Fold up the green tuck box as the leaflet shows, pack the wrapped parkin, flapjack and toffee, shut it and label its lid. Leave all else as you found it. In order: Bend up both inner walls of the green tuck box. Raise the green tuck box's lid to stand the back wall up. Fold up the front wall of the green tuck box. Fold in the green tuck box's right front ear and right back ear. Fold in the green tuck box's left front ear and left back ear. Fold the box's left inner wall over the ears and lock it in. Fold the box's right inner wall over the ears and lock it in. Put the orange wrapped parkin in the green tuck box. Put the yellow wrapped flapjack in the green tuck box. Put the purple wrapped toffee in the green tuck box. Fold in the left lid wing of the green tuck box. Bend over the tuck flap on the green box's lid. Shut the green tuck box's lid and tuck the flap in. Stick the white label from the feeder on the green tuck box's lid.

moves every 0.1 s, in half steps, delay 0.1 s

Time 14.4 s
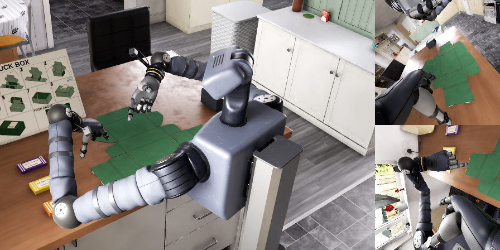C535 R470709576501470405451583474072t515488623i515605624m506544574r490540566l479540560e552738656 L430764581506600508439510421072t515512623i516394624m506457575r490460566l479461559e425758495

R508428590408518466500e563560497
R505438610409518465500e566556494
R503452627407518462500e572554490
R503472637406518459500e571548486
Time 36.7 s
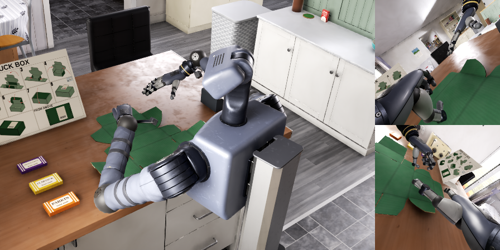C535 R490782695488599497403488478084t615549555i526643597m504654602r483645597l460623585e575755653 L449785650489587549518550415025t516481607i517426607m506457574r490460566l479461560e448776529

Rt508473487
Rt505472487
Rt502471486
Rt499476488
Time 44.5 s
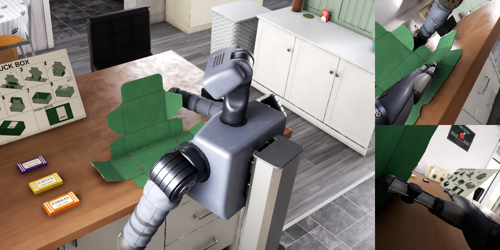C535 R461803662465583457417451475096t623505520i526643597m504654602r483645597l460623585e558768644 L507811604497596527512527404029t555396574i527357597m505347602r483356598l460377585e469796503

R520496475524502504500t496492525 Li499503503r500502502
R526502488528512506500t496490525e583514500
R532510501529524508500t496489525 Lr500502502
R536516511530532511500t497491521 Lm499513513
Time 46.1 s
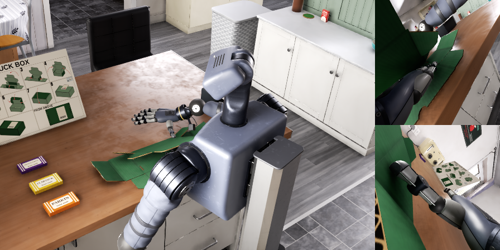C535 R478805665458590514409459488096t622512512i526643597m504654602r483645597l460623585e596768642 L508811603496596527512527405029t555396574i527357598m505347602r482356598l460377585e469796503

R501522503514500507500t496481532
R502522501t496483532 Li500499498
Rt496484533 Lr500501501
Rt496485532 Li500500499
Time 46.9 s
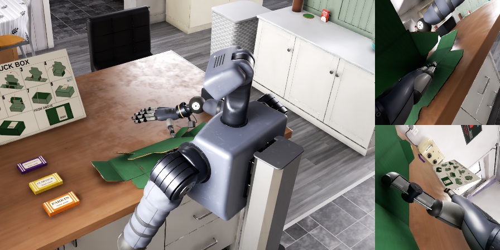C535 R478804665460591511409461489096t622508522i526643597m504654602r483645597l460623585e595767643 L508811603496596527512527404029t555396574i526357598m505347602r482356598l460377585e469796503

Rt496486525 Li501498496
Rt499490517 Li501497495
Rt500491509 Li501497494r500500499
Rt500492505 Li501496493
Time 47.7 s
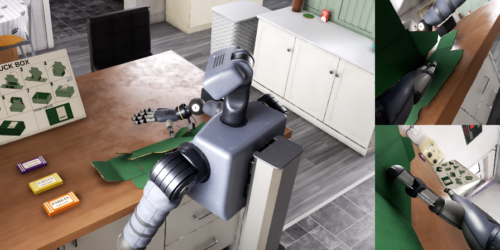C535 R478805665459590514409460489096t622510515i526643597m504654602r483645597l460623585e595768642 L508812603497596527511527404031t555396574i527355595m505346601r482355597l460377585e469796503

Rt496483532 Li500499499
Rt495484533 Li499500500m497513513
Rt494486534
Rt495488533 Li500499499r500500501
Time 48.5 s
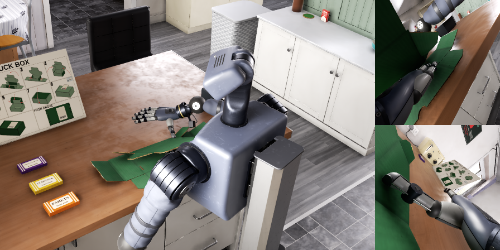C535 R478805665459591512409461489096t623510520i526643597m504654602r483645597l460623585e595767643 L508811603496596527512527404030t555396574i526357596m504347602r482355598l460377585e469796503

Rt499489512 Lr500500499
Rt499487515
Rt498483520 Lr500499498
Rt495479528
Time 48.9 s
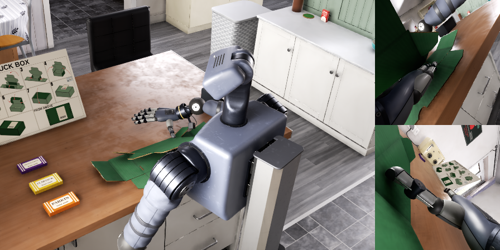C535 R478806665459590513409460488096t623511515i526643597m504654602r483645597l460623585e595768642 L508811604496596527511527405030t555396574i526356597m504347602r482356599l460377585e469796503

Rt494479530 Lr500499497
Rt493479530 Lr500499497
Rt493480530 Lm497512511r500499497
Rt494481531 Lr500498496
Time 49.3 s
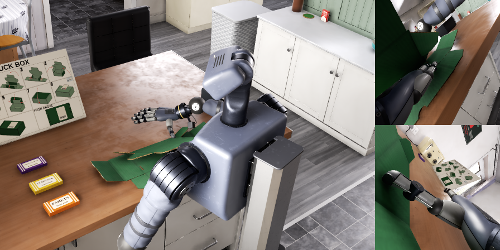C535 R478805665460591512409461490096t622507520i526643597m504654602r483645597l460623585e595768642 L508811603496596527511527404030t555396574i526356597m504347602r483356599l460377585e469796503

Rt496486528 Lr500497495
Rt497489525 Lr500497494
Rt497492525 Lr500496493
Rt498492521 Lm497513512r499496492
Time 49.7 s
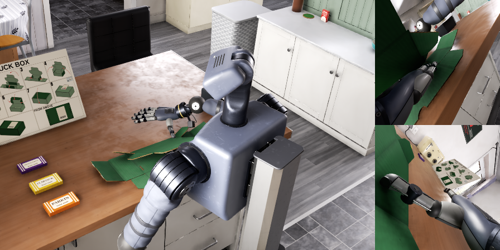C535 R478805665460591512408461490096t622507522i526643597m504654602r483645597l460623585e595767643 L508811603496596527511527404030t555396574i526356596m504346601r483354597l460377585e469796503

Rt499492518 Lr499496494
Rt499491514 Lr500499498
Rt499490512 Li501501501m497513513r500500499
Rt498486515 Lm497514513r500500499
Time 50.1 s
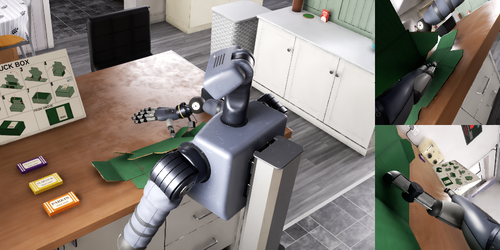C535 R478805665459590512409460488096t623510519i526643597m504654602r483645597l460623585e595767643 L508811604497596527511527404030t555396574i526356596m504347601r482354596l460377585e469796503

Rt497483519
Rt495480524 Lm497513513r500500499
Rt492478529 Lm497514513
Rt492479530
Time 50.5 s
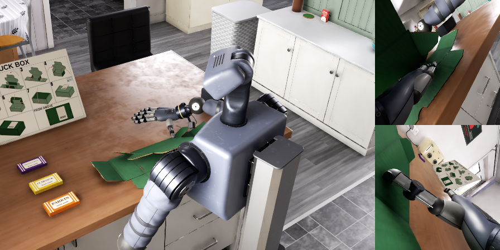C535 R478805665459590512409460489096t623509519i526643597m504654602r483645597l460623585e595768642 L508811604497596527511527404030t555396574i527356597m504347602r483355598l460377585e469796503

Rt493481531 Lm497513513
Rt494482532
Rt495484529 Li499500500
Rt495487527
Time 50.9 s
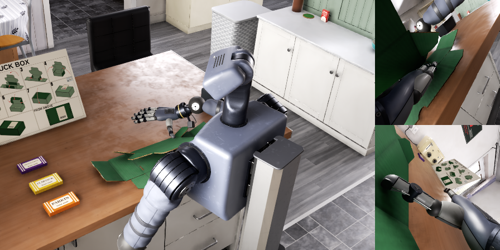C535 R478804665460591512408461490096t622506523i526643597m504654602r483645597l460623585e595767643 L508811603496596527511527404030t555396574i527357597m504347602r483355598l460377585e469796503

Rt495489526 Lr499499497
Rt496490524 Lr499499497
Rt499494517 Lr499498495
Rt500497510 Lr499497494
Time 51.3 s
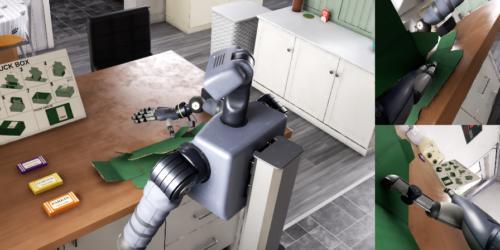C535 R478805665460591511409461489096t622507524i526643597m504654602r483645597l460623585e595767643 L508811604496596527511527404030t555396574i526356597m504347602r482355598l460377585e469796503

Rt501498506 Lm498513512r500497494
Rt501497505 Lr501500501
Rt500494505 Li501500500r501502504
Rt498485518
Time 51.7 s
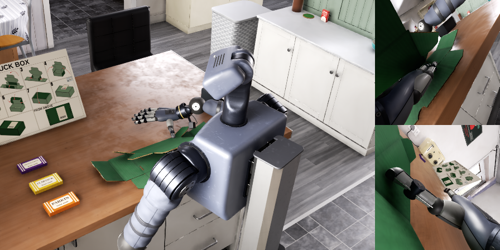C535 R478806665458590513409460487096t623515515i526643597m504654602r483645597l460623585e595768642 L508811604496596527511527404030t555396574i526356597m504347602r482352594l460377585e469796503

Rt495478530 Lm498513513
Rt495478530 Lr500501501
Rt494478530
R496520499512496509500t493479530 Li500501501
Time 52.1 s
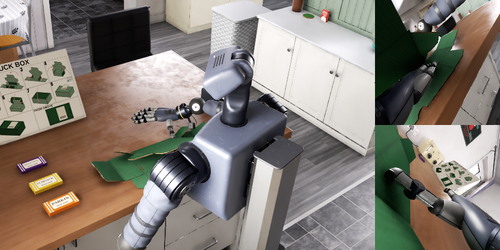C535 R478805665459590513409460489096t623510520i526643597m504654602r483645597l460623585e595768642 L508811603497596527511527404030t555396574i527356596m505346601r482355597l460377585e469796503

R484508496498486510500t494480528
R471500492488474510500t496484522 Lm497514513
R458496487482466508500t499492509
R450496484478460507500t501501495 Li499501501
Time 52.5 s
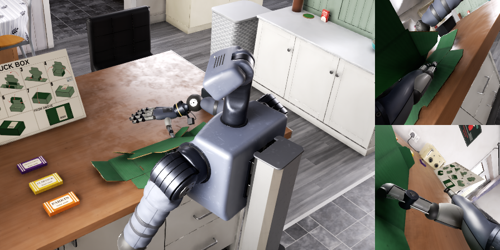C535 R474804662459591496411459483096t620498539i526643597m504654602r483645597l460623585e587768644 L508811603496596527512527404030t555396574i527356596m504346601r482355597l460377585e469796503

R447498487473458503500t501502496 Lm498514513
R450500497470466500500t500502496
R456504516469482497500t500502495
R465508536469498497500t501501495 Li500501501
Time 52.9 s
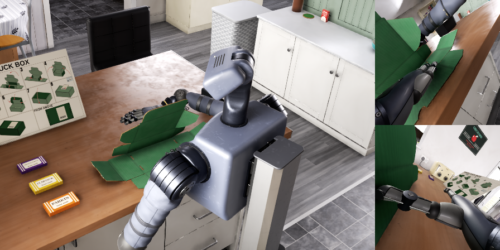C535 R464803659463587466417453469096t621500534i526643597m504654602r483645597l460623585e564768645 L508811604496596527512527404030t555396574i526357597m504346601r482355597l460377585e469796503

R478508556475516499500t501500498 Lm498514514
R492504569484526503500 L496514499
R511490574497530503500 L498504499i500501502
R529470572505528504500 L498492499
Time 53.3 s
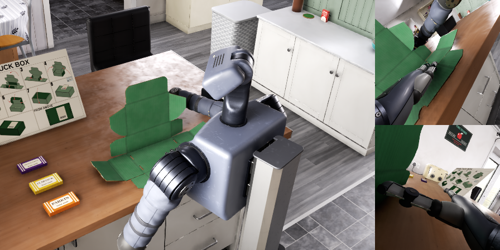C535 R460803671458580457415449487096t623504533i526643597m504654602r483645597l460623585e557766645 L507811604497597526512526404030t555396574i526357597m504346602r482355597l460377585e469796504

R544448567509524503500e571486522 L498476499i500500501
R552434562512522502500e579480522 L496466499i500500499m498513511
R557428559515524501500e580478519 L496462499m499511508
R562436559515528499500e583476513 L496464499i501498497m500505503
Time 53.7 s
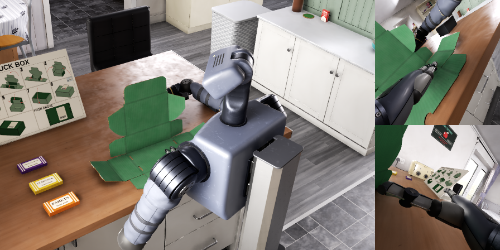C535 R469792686450582472415447499096t623504533i526643597m504654602r483645597l460623585e573763649 L507805604497597522512522403022t555396574i526358599m502360615r482355597l460377585e469795508

R570444560514534497500 L493470502i501497497m502492493
R577452558515540495500 L490476505m502489491
R578454554517542494500 L488478504m501490491
R580452550517542494500 L488478504i500499498m500492492
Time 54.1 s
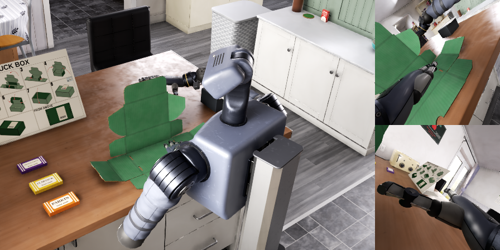C535 R484780699448585495415449516096t623504533i526643597m504654602r483645597l460623585e594755650 L505799604497598521513521403026t555396574i527356597m504354609r482355597l460377585e468794511

R582450545517542494500 L488478504i500500499m500494494
R571456534515534495500 L490482503i500501500
R538476518508518496500
L497498501
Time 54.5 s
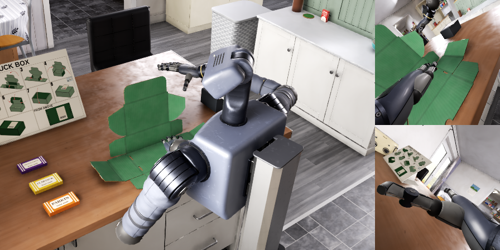C535 R501770709453586519420450533096t623504533i526643597m504654602r483645597l460623585e609743650 L503795605497598521513521403029t555396574i527357596m504347602r482355597l460377585e467793514

R497502501
hold
hold
R501500498 L501500498
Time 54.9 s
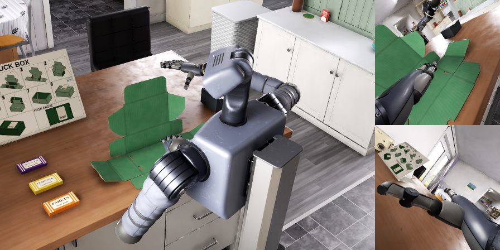C535 R500770709454587519420450533096t623504533i526643597m504654602r483645597l460623585e609743650 L503795605497598521513521403029t555396574i527357596m504347602r482355597l460377585e467793514

L500502500
hold
hold
hold
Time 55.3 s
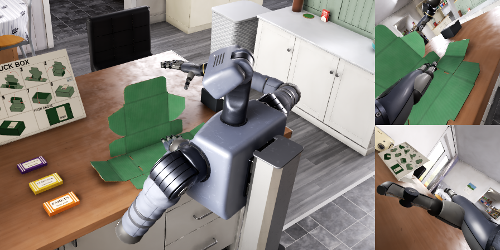C535 R501770709454587519420450533096t623504533i526643597m504654602r483645597l460623585e609743650 L503795605497598521513521403029t555396574i527357596m504347602r482355597l460377585e467793514

hold
R500496500e502490501 L500496500e493496502
R500486500e502478501 L500486500e493484502
R500468500e502466501 L500470500e496468501
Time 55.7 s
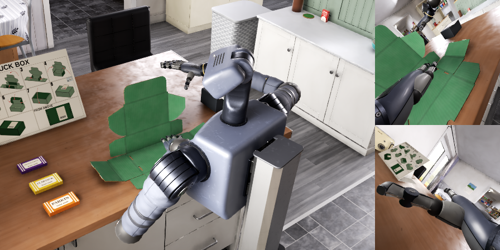C535 R501769709454587519420450533096t623504533i526643597m504654602r483645597l460623585e609741650 L503794605497598521513521403029t555396574i527357596m504347602r482355597l460377585e466792514

R501456498e500458500 L500456500e499458502
R501450498e500456500 L501452498e501456503
R500456500e500458500 L501458498e501458498
R500470500e500466500 L500470500e499466496
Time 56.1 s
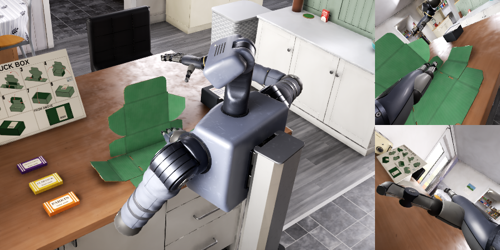C535 R501759709454587519420450533096t623504533i526643597m504654602r483645597l460623585e609732650 L503784605497598521512521403029t555396574i527357596m504347602r482355597l460377585e466782514

hold
hold
hold
hold
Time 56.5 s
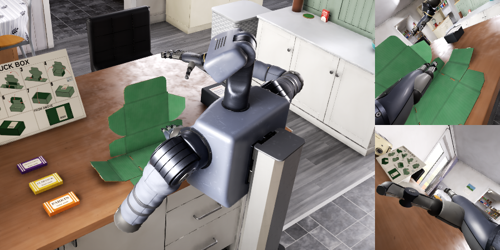C535 R501758709454587519420450533096t623503533i526643597m504654602r483645597l460623585e609730650 L503783605497598521513521403029t555396574i527357596m504347602r482355597l460377585e466780514

hold
B499500499
B490500490
B476501476
R508496496 B461501460
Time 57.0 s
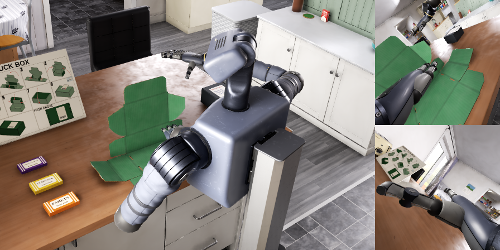C535 R505758709455587519420451535096t623503533i526643597m504654602r483645597l460623585e616730645 L505783605498598521511521403029t555396574i527357596m504347602r482355597l460377585e469780514

R518490492 B450502450
B444503444
B444503444
B450502451
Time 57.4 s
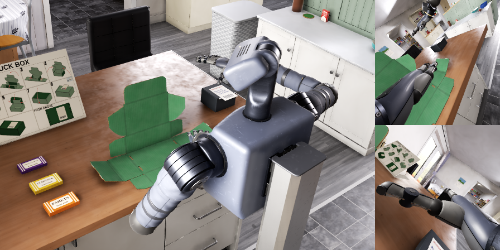C535 R551757697458587527427450547096t623503533i526643597m504654602r483645597l460623585e650730616 L535782594501598521496521402029t555396574i527357596m504347602r482355597l460377585e484780510

L492502504 B461502462
B475501475
B490500491
R491506507 L494502506
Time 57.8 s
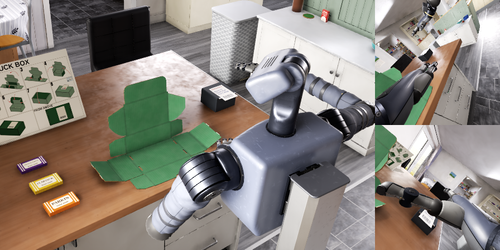C535 R579757685460586531432450553096t623503533i526643597m504654602r483645597l460623585e666730599 L552782584503598521486522403029t555396574i527357596m504347602r482355597l460377585e491780507

hold
L495502502
hold
hold
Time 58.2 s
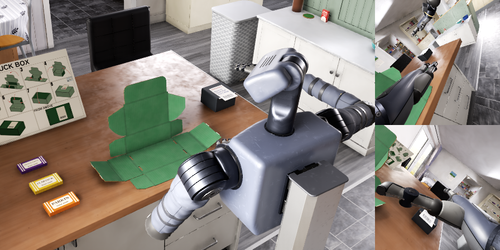C535 R576758686461587530431451553096t623503533i526643597m504654602r483645597l460623585e665730600 L550783585503598521486521403029t555396574i527357596m504347602r482355597l460377585e491780507

hold
hold
hold
hold
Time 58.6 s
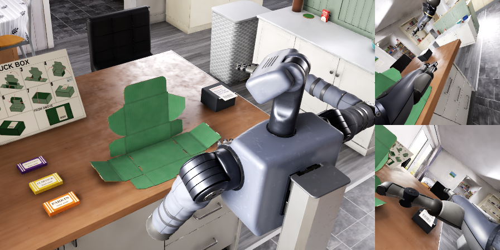C535 R577758686461587531432450554096t623503533i526643597m504654602r483645597l460623585e665730600 L551783585503598521486521403029t555396574i527357596m504347602r482355597l460377585e491780507

Rt499497500i500500501
Rt495491518i498495507m500491508r500497503
Rt479483548i494483516m499452524r500475517l501490509
Rt453482569i490474521m500407507r504424517l507453519
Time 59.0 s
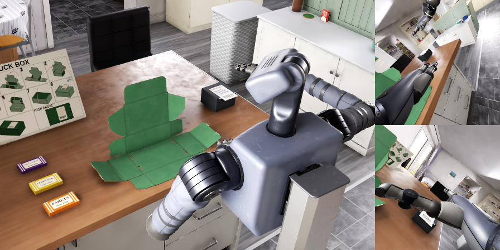C535 R577758686461587531432450553096t620497543i525641601m504648608r483643600l460622585e665730600 L551783585503598521486521403029t555396574i527357596m504347602r482355597l460377585e491780507

Rt425489567i491471519m502405467r507402480l516423498
Rt419501544i495477512m503441449r506426453l516431469
Rl519467458
Rt473506506l508494477
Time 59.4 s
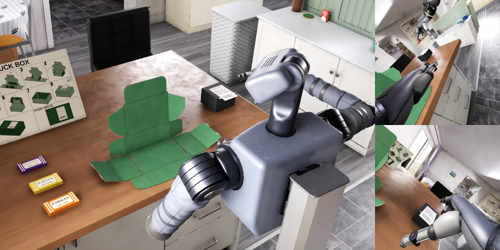C535 R577758686461587531432450554077t536483620i515606623m506545581r489541579l477541577e665730600 L551783585503598521486521403029t555396574i527357596m504347602r482355597l460377585e491780507

Rt487503501r500500496l501499494
Rt492502500r500501496l500500496
R495502492t494506502i499495501 L494500500498498499500
R472508460495498496500t498514502i500488501r500500497 L469498504494490500500
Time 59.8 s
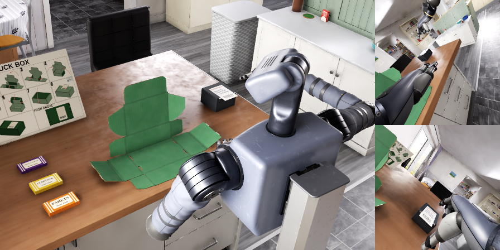C535 R577758686461587531432450554071t516487623i515602625m506544575r490540568l479539561e665730600 L551783585503598521486521403029t555396574i527357596m504347602r482355597l460377585e491780507

R451514429493498491500t500514501 L444498507490484498500
R440516414491498490500t500511500 L433498510488480498500
R438516413491496490500i500494490 L430498511486480497500
R438518413491496490500t500502497i500491486 L431498513485480499500
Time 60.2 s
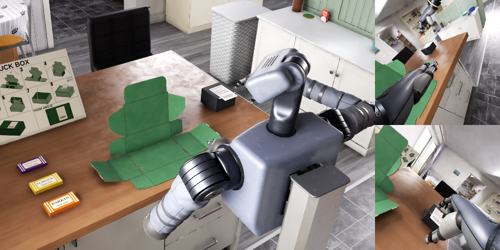C535 R567761671466590525428457555048t515503625i515590626m506544575r490540566l478539560e666730599 L539782586503599514498514401029t555396574i527357596m504347602r482355597l460377585e488779507

R440518414491498490500t500506493i500490483 L433498514485480499500e477486511
R442518415491498490500t501511484i501491489 L432498516487480500500e460474517
R440518414491496490500t501510484i501497495 L432496516487478500500e457470518
R438518413491496490500t500509489i500497499 L431496515486478497500
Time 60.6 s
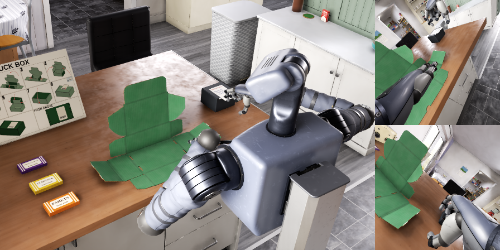C535 R554765652472594519424466556032t516513614i516576608m506544575r490540566l478539560e660737601 L525782589502600504514503401029t555396574i527357596m504347602r482355597l460377585e480774510

R440518414490498492500t499506499i501493498m500500498r500500499l500500499 L432496518486480497500
R442518415488498491500t500502499i500499500m500500499l501500500 L431498520487480500500
R442518415489496490500t500504498i500497499 L431498520487480500500
R440518414491496490500t501500498i500503501m500500501 L431498520488480498500
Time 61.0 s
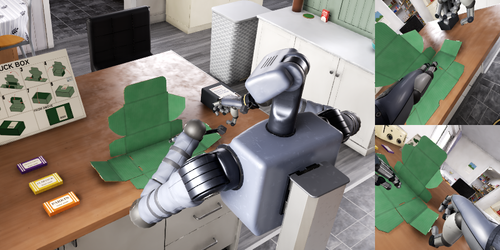C535 R542769633478597511421476556024t516519608i517572607m506544573r490540566l479539559e648746604 L510781592504600494529493404029t555396574i527357596m504347602r482355597l460377585e477771513

R442518415493496491500i500502501 L433498520486480497500
R448520419493498491500t500498500 L441500521486482497500
R458524427494498494500 L455500518484484496500
R471526440498498499500 L471502515481486493500
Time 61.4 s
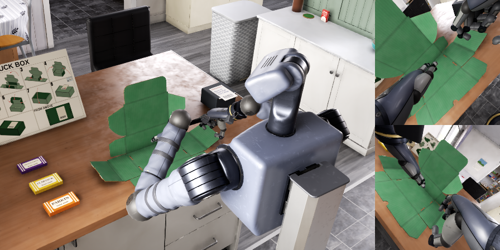C535 R530773615484599505419484556025t516519606i517575608m506544574r490540566l479539559e634755604 L497781596509598484542482411029t555396574i527357596m504347602r482355597l460377585e475767517

R481530448 L484504513480490491500e489474530
R486530452501500503500 L491504514480492491500e481466529
R487530455503500503500 L491504514481492489500e481464529
R489532455502500505500 L491506514481492489500e485464529
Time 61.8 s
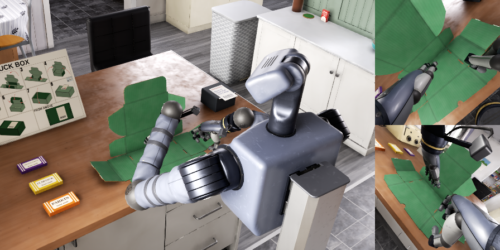C535 R526780604483598505419483556025t516519606i517575608m506544574r490540566l479539559e630761600 L493782599517594471546466418029t555396574i527357596m504347602r482355597l460377585e472761524

R489532454 L491508514481490489500e488464527
R489532455503500503500 L493506514479490488500e490464528
R489528460503500503500 L493506514481492489500e492466527
R494516476 L493504508489496494500
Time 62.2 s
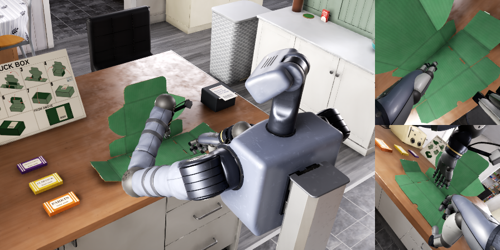C535 R523787594481598507419480555025t516519606i517575608m506544574r490540566l479539559e628768594 L492783601528586458548450428029t555396574i527357596m504347602r482355597l460377585e470753530

R497504490
hold
hold
Ri504493503
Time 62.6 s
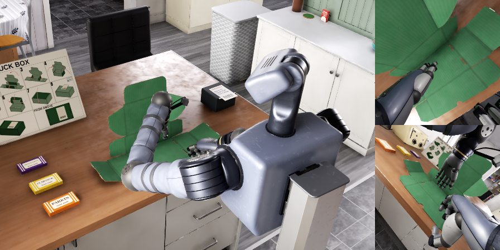C535 R523788592480598507419479555025t516519606i517575608m506544574r490540566l479539559e628768594 L491783602530585456548447430029t555396574i527357596m504347602r482355597l460377585e470752531

Ri504493504
Ri504487494
Ri503486493
R500500500i501487493
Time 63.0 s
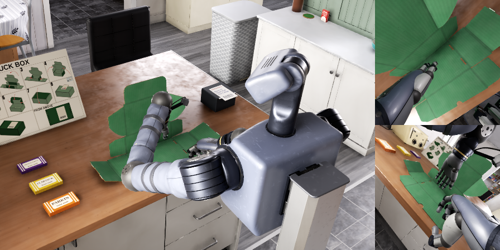C535 R523788592480598507419479555019t516519606i521563607m506544574r490540566l479539559e628768594 L491783602530585456548447430029t555396574i527357596m504347602r482355597l460377585e470752531

Ri500489492
Ri499490491
Ri499490490
Ri499492490
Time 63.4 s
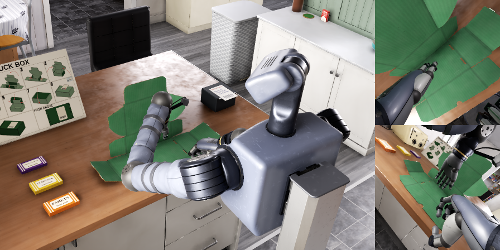C535 R523788592480598507419479555012t516519606i521549596m506544574r490540566l479539559e628768594 L491783602530585456548447430029t555396574i527357596m504347602r482355597l460377585e470752531

Ri499493489
Ri499494489
Ri499495489
R501502498i499496489 L500502500
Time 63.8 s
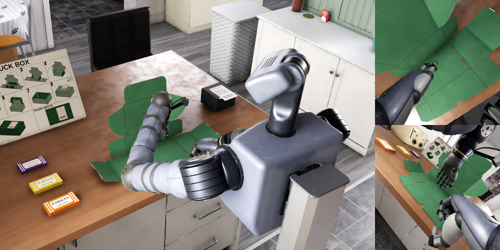C535 R523788592480598507419479555007t516519606i520540583m506544574r490540566l479539559e628768594 L491783602530585456548447430029t555396574i527357596m504347602r482355597l460377585e470752531

R499510491501500503500i499497489 L499514502496500499500e496492501
R499520485i500499491 L499526504495500496500e489486500
R499526480501500503500i500501494 L497530503495500496500e487486502
R499526480501500503500i501503496 L497532501495500496500e491490501
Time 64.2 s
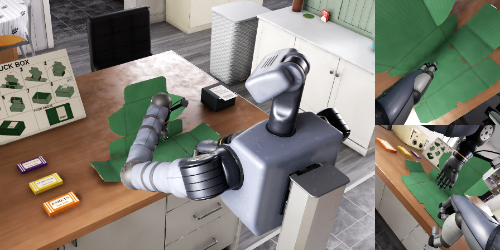C535 R523791590479597508419478555006t516519606i520536569m506544574r490540566l479539559e629770591 L491787602531583454547444431029t555396574i527357596m504347602r482355597l460377585e468750531

R497524484503500503500i501503496 L501524496495500496500e496496499
R497524490i501503497 L504528489493498495500e500506494
R496526501i500503497 L508526484m501502502
R493524508 L511524476491500495500
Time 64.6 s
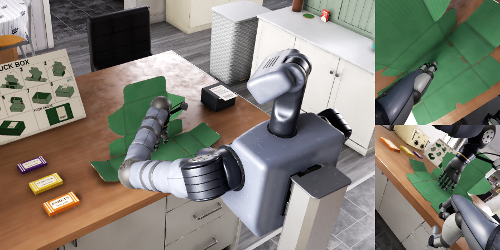C535 R522795587477597510420475555008t516519606i521540565m506544574r490540566l479539559e630772588 L492789601531584455547445431031t555396574i527357596m504342597r482355597l460377585e467750529

R492524510i500501499 L515520471m501506508
R495520507 L518516468m501509512
R498520506e501498503 L521512467m501511516
R496520505 L521512467m500515520
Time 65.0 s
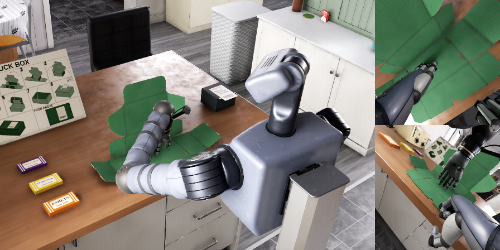C535 R521801588477597509420476555009t516519606i521542563m506544574r490540566l479539559e631772587 L495791597531584455548446431034t555396574i527357596m505337588r482355597l460377585e466753526

R496522505 L521512467m500516521
R496520505 L520512469m500515518
R497512503 L513514477m500516519
L507514486m499517519
